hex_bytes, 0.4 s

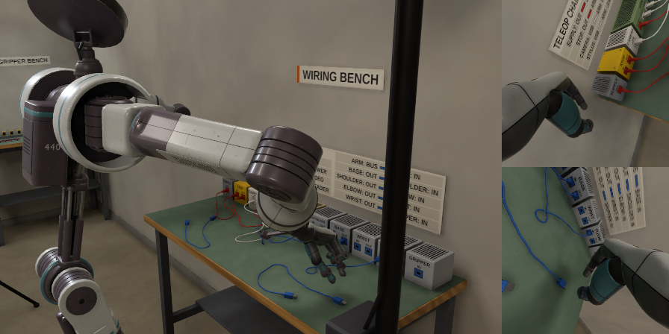R 232 648 1182, 41 82 -41, 72 -2 69, 14, tips 21 33 153, 23 82 155, 9 54 93. L -217 536 2162, -2 92 38, -100 0 -5, 14, tips 21 -34 153, 23 -83 155, 9 -54 93. Base. Camera 739, 0 27 96, 100 2 0

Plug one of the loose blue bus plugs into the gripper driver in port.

92A7DD98B8087FF80CE10800800800800800800800800800800800800800800800E19800800800800800800800800800800800800
